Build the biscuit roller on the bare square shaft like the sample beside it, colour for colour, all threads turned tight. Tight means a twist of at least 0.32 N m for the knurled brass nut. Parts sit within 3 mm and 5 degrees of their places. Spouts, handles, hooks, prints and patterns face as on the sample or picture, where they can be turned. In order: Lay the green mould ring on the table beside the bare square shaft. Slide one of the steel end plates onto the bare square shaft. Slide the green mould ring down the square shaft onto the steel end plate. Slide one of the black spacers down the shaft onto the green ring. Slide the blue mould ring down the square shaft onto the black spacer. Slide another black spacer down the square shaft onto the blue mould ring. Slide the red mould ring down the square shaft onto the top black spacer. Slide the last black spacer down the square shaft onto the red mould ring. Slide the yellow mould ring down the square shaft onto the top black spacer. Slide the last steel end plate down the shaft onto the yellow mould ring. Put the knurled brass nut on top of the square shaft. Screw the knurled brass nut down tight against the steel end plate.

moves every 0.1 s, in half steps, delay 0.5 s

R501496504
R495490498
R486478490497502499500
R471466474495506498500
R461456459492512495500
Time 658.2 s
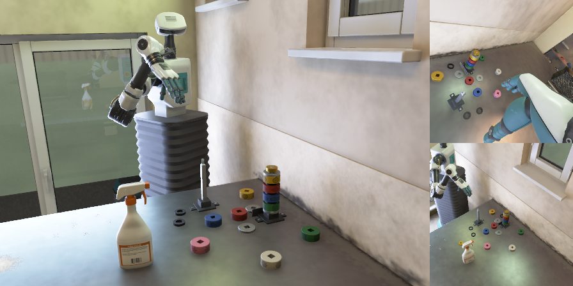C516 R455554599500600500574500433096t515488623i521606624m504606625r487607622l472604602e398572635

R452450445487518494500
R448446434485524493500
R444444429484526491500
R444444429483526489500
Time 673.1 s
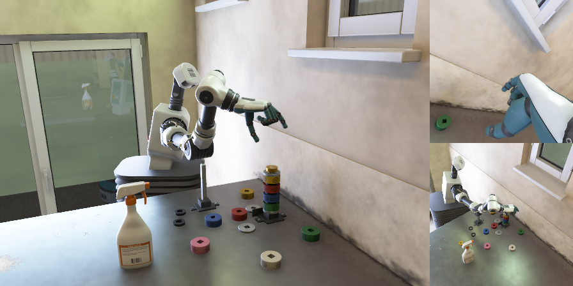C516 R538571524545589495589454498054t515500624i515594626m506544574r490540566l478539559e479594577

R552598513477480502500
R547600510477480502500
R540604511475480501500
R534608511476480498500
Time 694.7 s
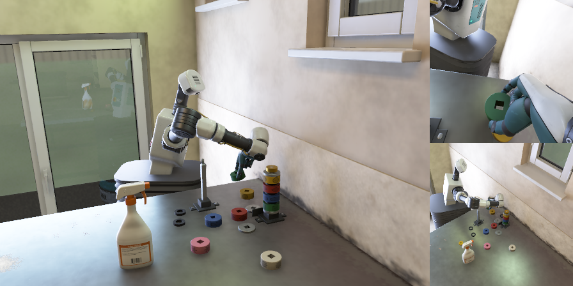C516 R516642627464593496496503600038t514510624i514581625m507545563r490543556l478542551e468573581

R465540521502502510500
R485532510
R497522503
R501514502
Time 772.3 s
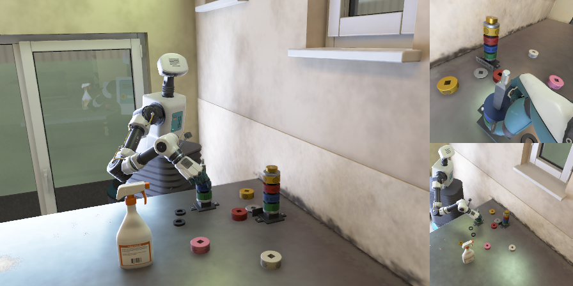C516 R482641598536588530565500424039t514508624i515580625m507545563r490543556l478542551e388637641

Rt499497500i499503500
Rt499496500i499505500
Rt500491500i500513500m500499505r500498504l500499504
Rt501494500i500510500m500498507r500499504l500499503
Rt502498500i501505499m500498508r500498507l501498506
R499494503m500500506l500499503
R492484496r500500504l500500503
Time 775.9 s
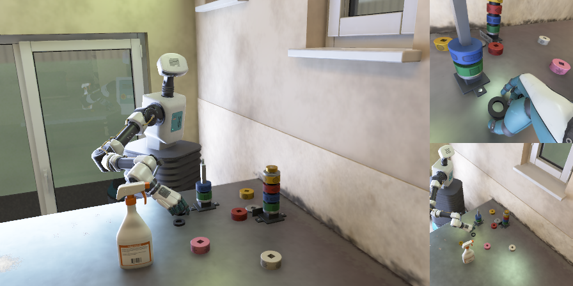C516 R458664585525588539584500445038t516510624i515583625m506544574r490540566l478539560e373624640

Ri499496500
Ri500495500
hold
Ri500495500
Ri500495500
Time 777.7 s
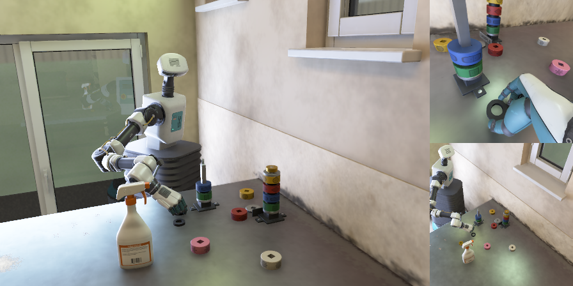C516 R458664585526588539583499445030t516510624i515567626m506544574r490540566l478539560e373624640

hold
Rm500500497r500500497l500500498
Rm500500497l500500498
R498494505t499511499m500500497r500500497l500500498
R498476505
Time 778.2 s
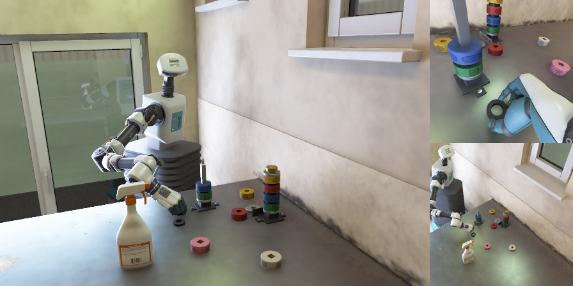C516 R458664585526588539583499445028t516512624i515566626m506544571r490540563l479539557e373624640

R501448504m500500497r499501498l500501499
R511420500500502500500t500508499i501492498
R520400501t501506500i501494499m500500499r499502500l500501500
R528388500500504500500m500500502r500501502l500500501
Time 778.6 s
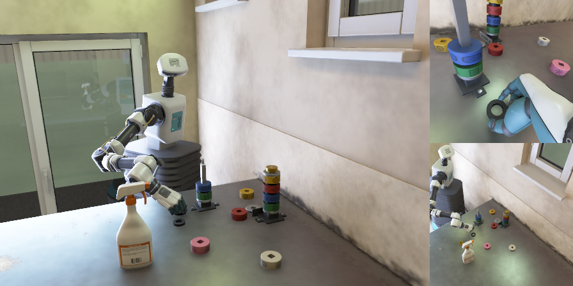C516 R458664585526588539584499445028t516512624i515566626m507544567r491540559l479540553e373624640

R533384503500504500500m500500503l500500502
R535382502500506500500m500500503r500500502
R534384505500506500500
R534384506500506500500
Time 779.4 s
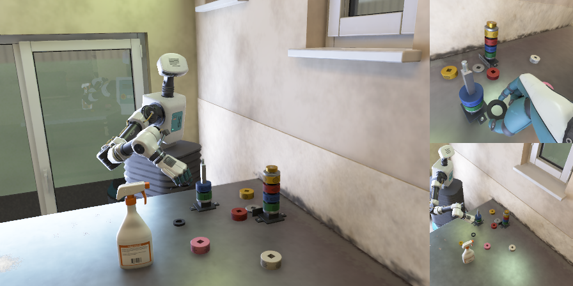C516 R466631584527588538581500442029t515511625i515566626m507544567r490542560l478541554e381620635

R521490522
hold
R502498506
hold
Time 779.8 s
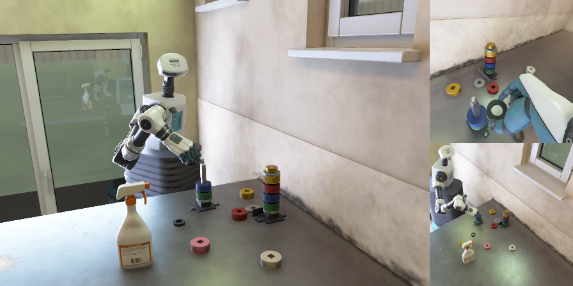C516 R474610586529588537579499439029t515511625i515566626m507544567r490542560l478541554e398620631

hold
hold
R499496503
R503496509
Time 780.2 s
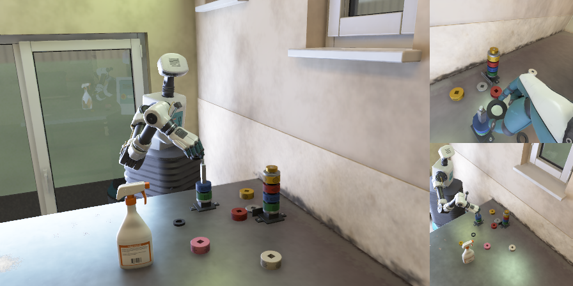C516 R477608589529588537579500438029t515511625i515566626m507544567r490542560l478541554e405620631

R511498519
R519500527
R519500529
R519498527
R515498522
R511502519
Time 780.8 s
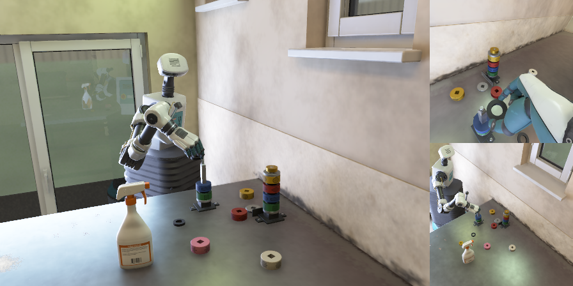C516 R478608590529588537579500438029t515511625i515566626m507544567r490542560l478541554e405621631

R507506514
R505514509
R501520504
R499524503
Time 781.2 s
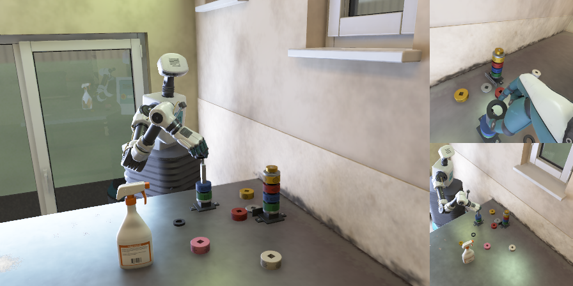C516 R482609595529588537579500438029t515511625i515566626m507544567r490542560l478541554e407623632

R499524503
R500524504
R499520503
R499524503
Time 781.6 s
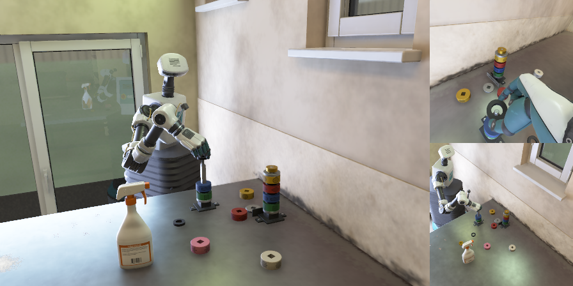C516 R483611597529588537579500438029t515511625i515566626m507544567r490542560l478541554e407625633

R501534502
R500550504
R499562503
R499562503
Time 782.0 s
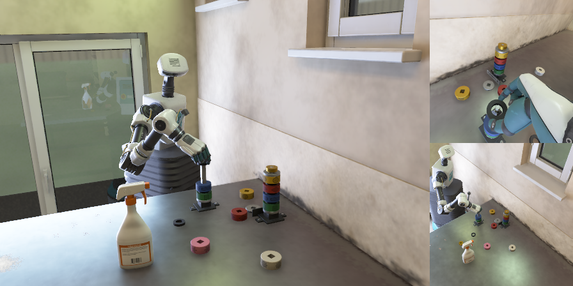C516 R483617597529588537579500438029t515511625i515566626m507544567r490542560l478541554e404628634

R501552502
R501534502
R499522503
R499510503
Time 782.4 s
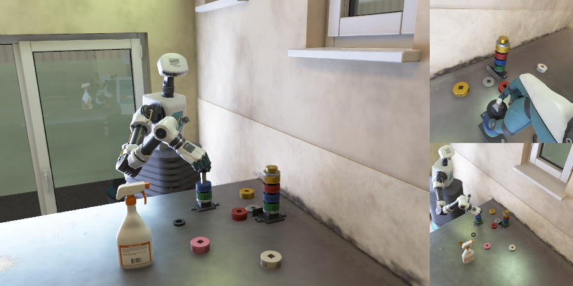C516 R483626597529588537579500438029t515511625i515566626m507544567r490542560l478541554e400630635

hold
hold
hold
Rt500505500i501495499l500500501
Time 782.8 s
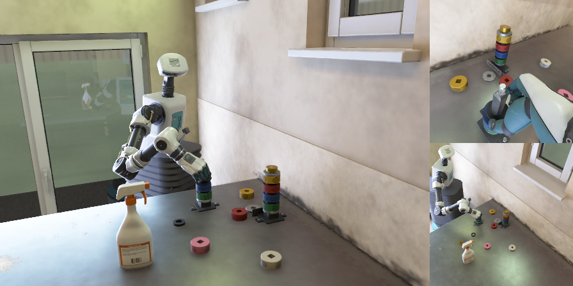C516 R483636597529588537579500438029t515511625i515566626m507544567r490542560l478541554e396634638

Rt500502500i500498500l500500501
Rt500499500i500501500l500500499
Rt500497500i500503500l500500499
Rt500495500i500506500
Rt500485499i500526498m500500502r500500502l500500502
Rt500489500i500529498m500500505r500498503l500500503
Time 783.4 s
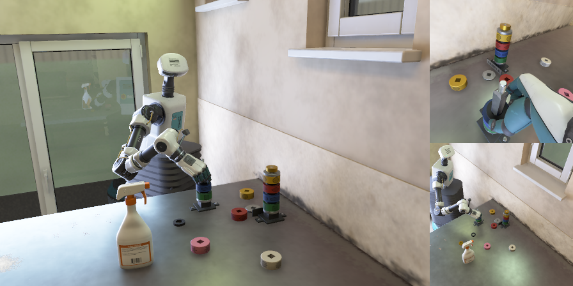C516 R483637597529588537579500438029t515511625i515566626m507544567r490542560l478541554e395635638

Rt500497500i500516499m500500505r500499504
R499494503t500501500i500505500m500500504r500499503
R494482496t500503500i500499501r500500502l501500502
R486470484498502501500r500500502
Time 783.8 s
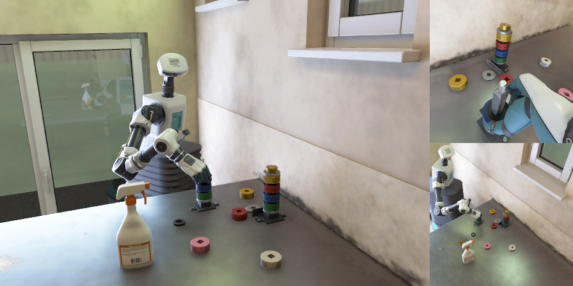C516 R483637597529588537579500438033t515508625i515569626m507544567r490542560l478541554e395635638

R480464465497512503500
R479468450496522508500l500499501
R490474444497530510500
R501480446497534510500
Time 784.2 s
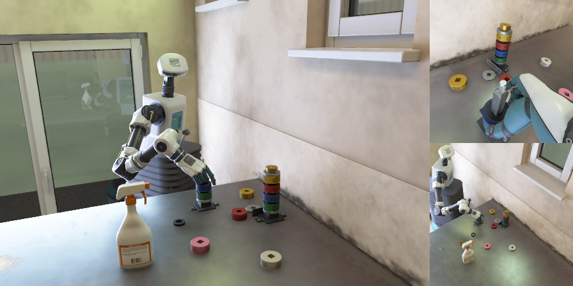C516 R483637597529588537579500438054t515499624i515594625m507544573r490540564l478541557e395635638

R512486453496538508500l501499501
R519490459496540508500
R525494469498538507500
R531498476498538505500
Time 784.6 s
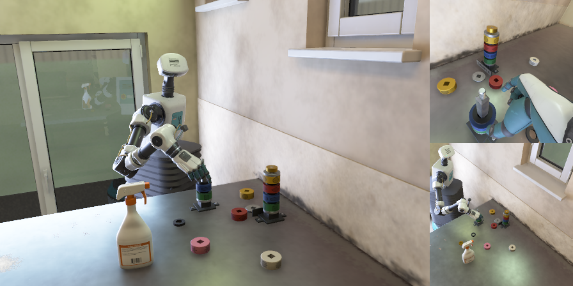C516 R479631588530590532572501431053t515500624i515593626m507544574r490540566l478540559e396631636

R534500483498538505500
R537502486498540505500
R540504492497540503500
R541506495497540503500
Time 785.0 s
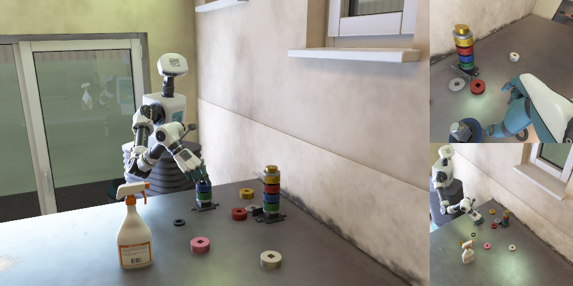C516 R482629578532592523551504414053t515500624i515593626m507544574r490540566l479539560e410633637

R540508498499540503500
R542506499498538501500
R541510502498538501500
R540512504498538501500
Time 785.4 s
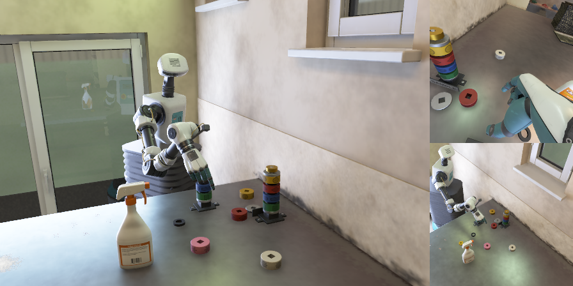C516 R489630573534593514527505404053t515500624i515593626m507544574r490540566l479539560e427635641

R539516507497540499500
R539518507495540498500
R536522510494538496500
R534526511493536492500
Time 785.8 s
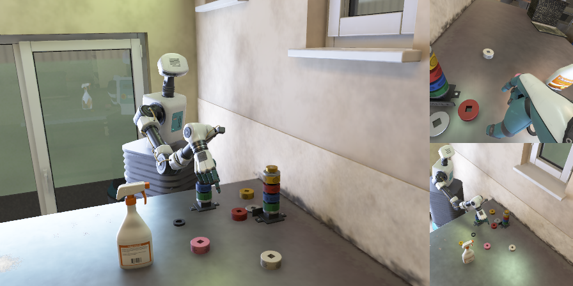C516 R497632572535593505503504400053t515500624i515593626m507544574r490540566l479539560e442635647

R533532513492536490500
R530538512492536490500
R528536513493532492500
R523536511493526492500
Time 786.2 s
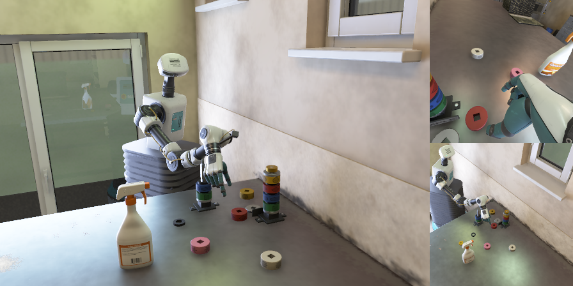C516 R506636572536593492472502404053t515500624i515593626m507544574r490540566l479539560e453634654

R517530504495516493500
R510528498
hold
R500502500
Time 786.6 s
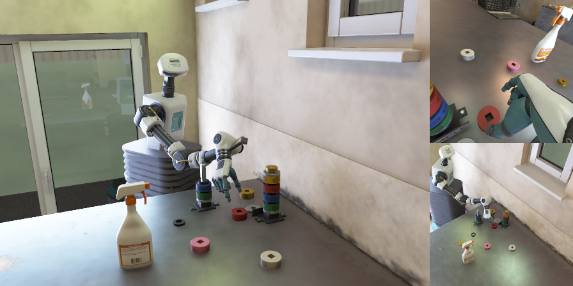C516 R513644574537590478449500414053t515500624i515593626m507544574r490540566l479539560e459635661

R499496503
hold
hold
R500508504
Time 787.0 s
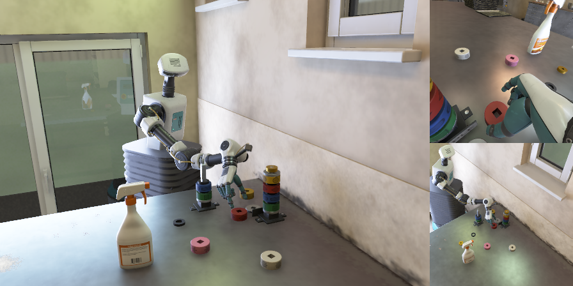C516 R516651574538588472441500419053t515500624i515593626m507544574r490540566l479539560e461635664

R500522504
R498538505501500502500
R497542503
R499538503
R499526503
R500512504
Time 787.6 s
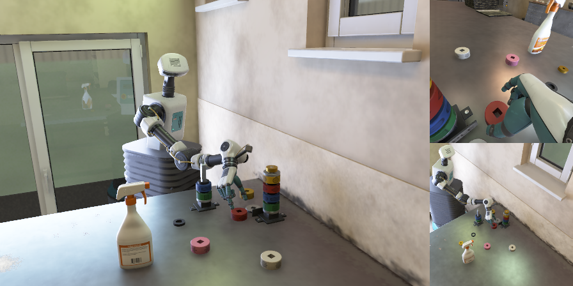C516 R516651573538588472441500419053t515500624i515593626m507544574r490540566l479539560e461636664

hold
hold
Rt500505500i500496500
R499496503
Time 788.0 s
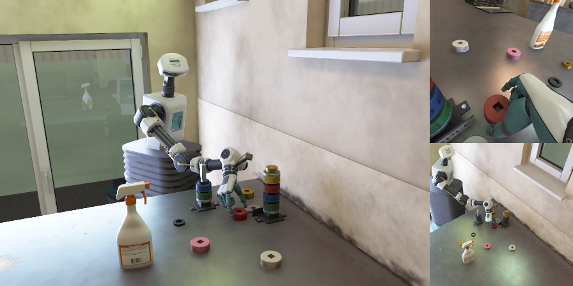C516 R516660574537589472441500419053t515500624i515593626m507544574r490540566l479539560e460638665

Rt500505500i500496500
Rt500504500i500496500
Rt500504500i500496500
Rt500504500i500496500
Rt500504500i500496500
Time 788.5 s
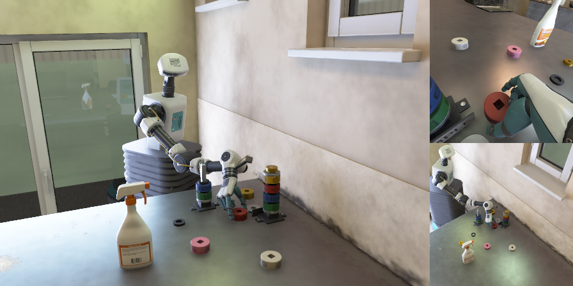C516 R516662574537589472441500419053t515501624i515593626m507544574r490540566l479539560e459639666

Rt500504500i500496500
Rt500503500
Rt500511499i500489499m500500498r500500498l500501498
Rt501518498i501482498m500500497r500500497l501500497
Rt501520498i502480498m500500497r500500497l501500497
Rt501522497i502478497m500500497r500500497l501500497
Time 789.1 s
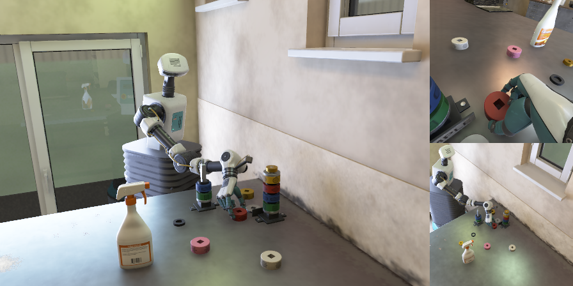C516 R516662574537589473441500419040t515509624i515585626m507544574r490540566l479539560e459639666

Rm500500497r500500497
Rm500500497r500500497l500500498
Rm500500497r500500497l500500498
hold
Rm500500497r500501497l500501498
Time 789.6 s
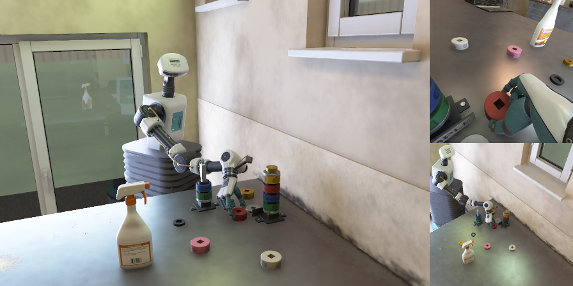C516 R516662574537589473441500419038t515511624i515583625m507544571r490540563l479539557e459639666

R499486503
R499472503
R497452503500494500500m500501498r500501499l500501499
R493438505501486504500
R489428504502476506500
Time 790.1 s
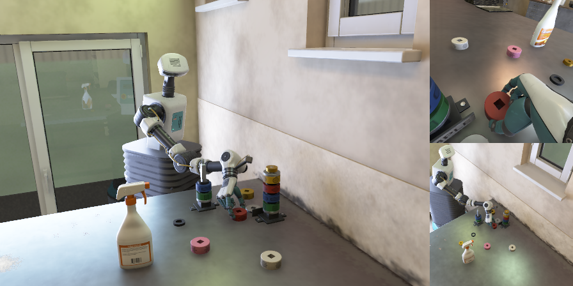C516 R516662574537589473441500419037t515511624i515583625m507544566r490540559l479539554e459639666

R487426505505468507500r499501499l500501499
R483430506505462507500
R482434509505462507500
R483438511504462505500
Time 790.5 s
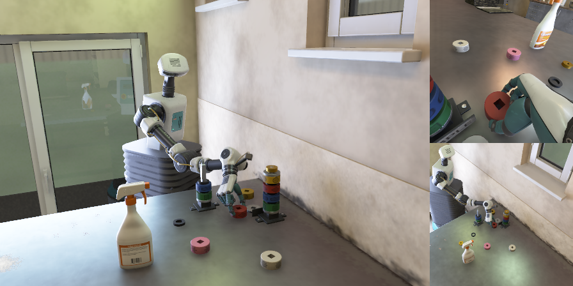C516 R516658574538589473442500419038t515511624i515583625m507544564r490541557l478541552e460638665

R481440511501462504500
R479442512501460502500
R477444513501460502500
R475444514501462502500
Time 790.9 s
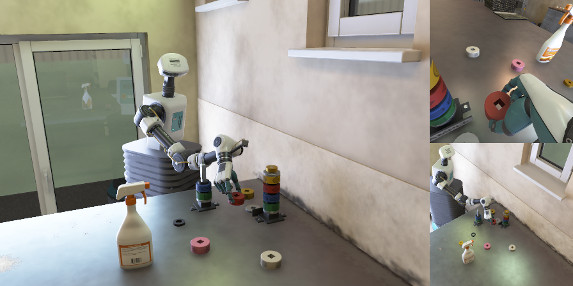C516 R513644575539591483460500408038t515511624i515583625m507545563r490542556l478542551e458637662

R476446515502462499500
R477448517501462497500
R475448518501460497500
R473448519499460498500
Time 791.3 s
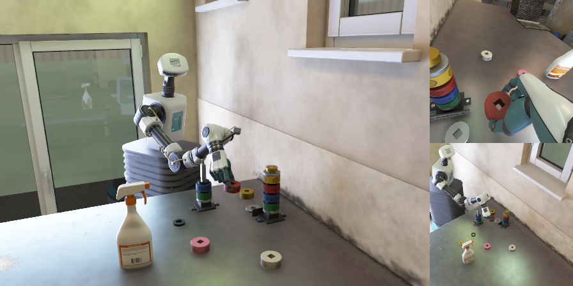C516 R510633577539592496486501401038t515511624i515583625m507545563r490542556l478542551e454635656

R473448521500462496500
R474450522500462496500
R472450523500460496500
R470452524500460496500
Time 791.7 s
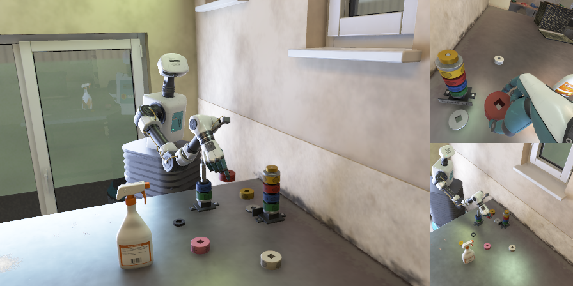C516 R505623580539592507513502401038t515511624i515583625m507545563r490542556l478542551e448633649

R469456524502462495500
R466464530502462495500
R461474534502462495500
R458488537503464497500
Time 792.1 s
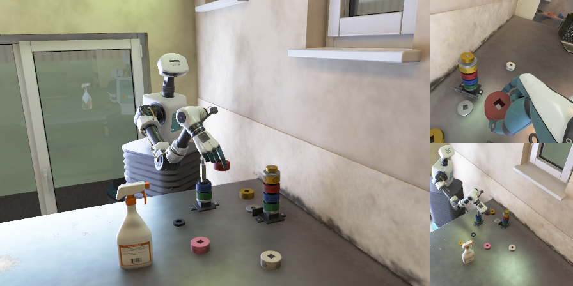C516 R500613584537591517540501408038t515511624i515583625m507545563r490542556l478542551e440629642

R459504539504468499500
R462510535504478499500
R468510529504488499500
R478502521502496499500
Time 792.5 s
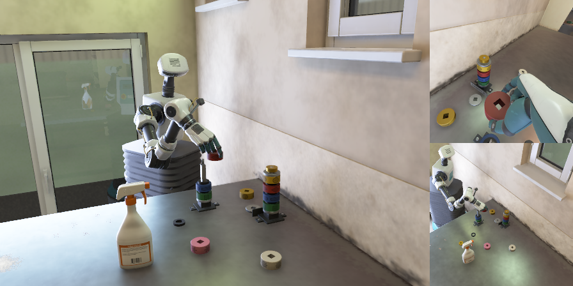C516 R493605589534590528563500423038t515511624i515583625m507545563r490542556l478542551e429623636

hold
hold
R501498502
hold
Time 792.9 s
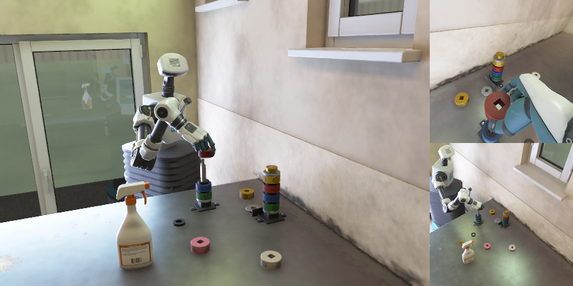C516 R485605596528589536579500438038t515511624i515583625m507545563r490542556l478542551e414623632

hold
R499502503
R499508503500502500500
R499512503
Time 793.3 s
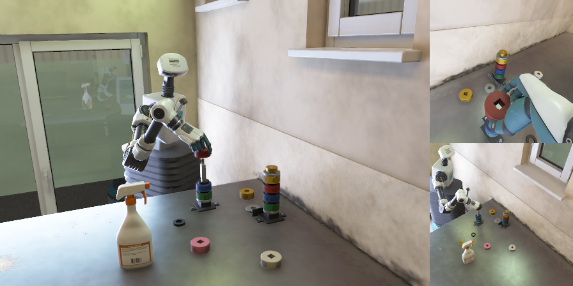C516 R482606599528589537580500440038t515511624i515583625m507545563r490542556l478542551e408623632

R499512503
R499518503
R499522503
R499524503
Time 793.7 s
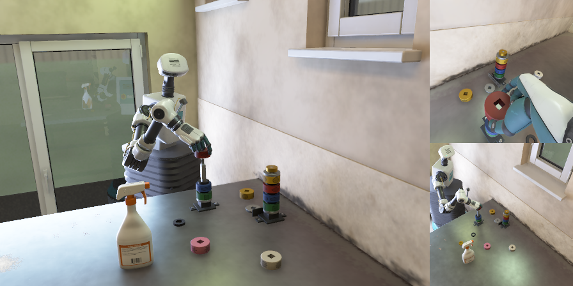C516 R482606599528589537580500440038t515511624i515583625m507545563r490542556l478542551e408623632

R499520503
R500518504
R500518504
R499528503
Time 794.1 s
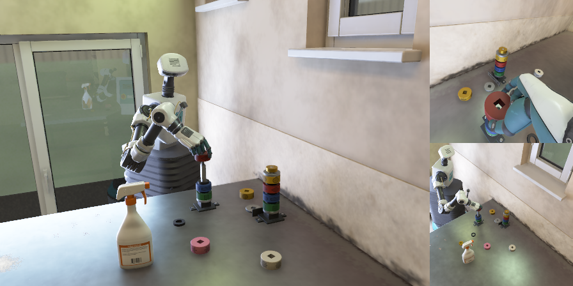C516 R482610598528588537579500439038t515511624i515583625m507545563r490542556l478542551e405625632

R499538503
R499548503
R501552502
R501546502
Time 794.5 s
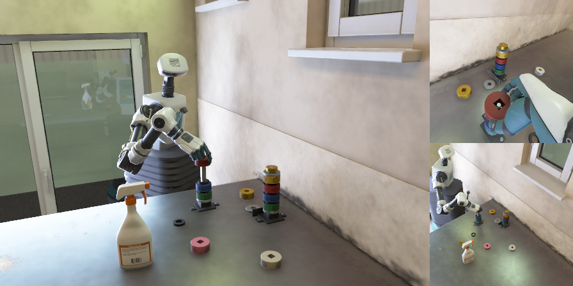C516 R482615598528588537579500439038t515511624i515583625m507545563r490542556l478542551e401626633

R500534504
R500522504
R499514503
hold
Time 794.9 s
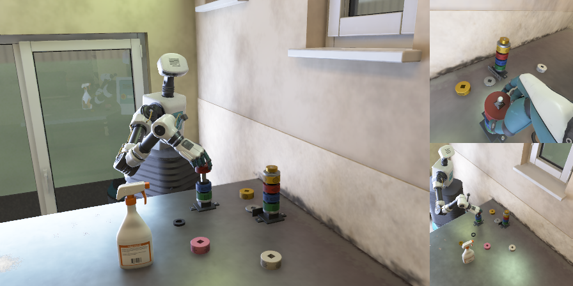C516 R482623598528588537579500439038t515511624i515583625m507545563r490542556l478542551e397629635

R499500503
hold
hold
hold
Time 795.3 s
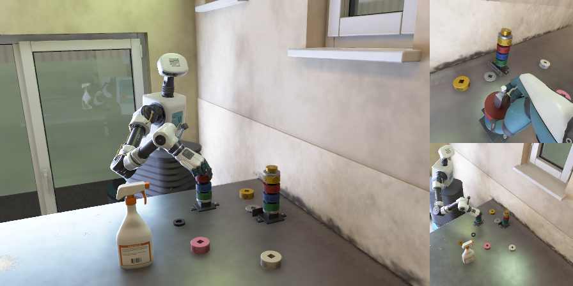C516 R482632599528588537579500439038t515511624i515583625m507545563r490542556l478542551e393632637

hold
hold
hold
R499496503
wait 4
Rt500512499i501488499
Rt500501500i500499500
Rt500498500i500502500
Rt500496500i500504500
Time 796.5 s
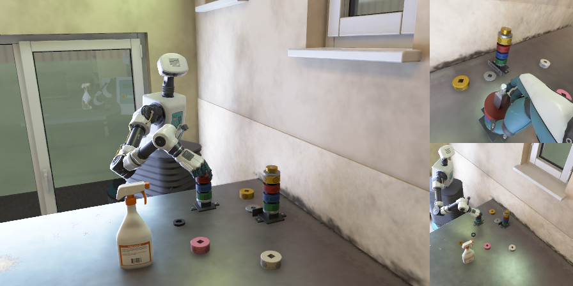C516 R482633598528588537579500439039t515510624i515584625m507545563r490542556l478542551e393632637

Rt500492500i500508500m500499502r500499502l500499501
Rt500492500m500499506r500499504l500498504
Rt500495500i500504500l501497504
Rt500499500m500500506r500499506l501499505
R498492501i500499500m500500506
R493480492i500499500r500500504l500500503
R482474479r500500502
R466474461498504501500r500500502l500500502
